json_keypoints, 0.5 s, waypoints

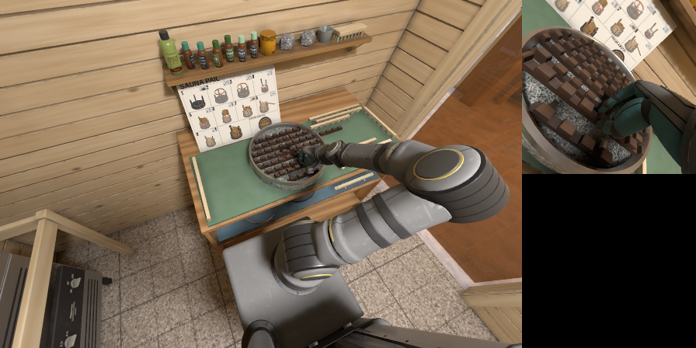R 382 -205 87, 6 3 -100, 100 -2 6, 8, tips 12 28 104, 21 48 105, 5 49 105. Base. Head -22 56. Camera 5 131 721, 51 -21 -83, -37 -93 0
{"arm": {"points": [374.3, -209.3, 206.7, 367.7, -205.0, 86.1, 395.6, -205.6, 87.8], "thumb": [11.7, 27.9, 104.0], "index": [20.6, 47.7, 105.3], "middle": [4.6, 49.3, 104.7]}, "base": [0.0, 0.0, 0.000], "head": [-0.383, 0.983]}

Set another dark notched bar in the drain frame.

{"arm": {"points": [374.1, -209.2, 189.6, 371.4, -205.1, 69.3, 391.4, -205.5, 70.4], "thumb": [13.6, 43.2, 98.9], "index": [18.5, 39.1, 102.1], "middle": [4.4, 43.2, 101.9]}, "base": [0.0, 0.1, 0.000]}
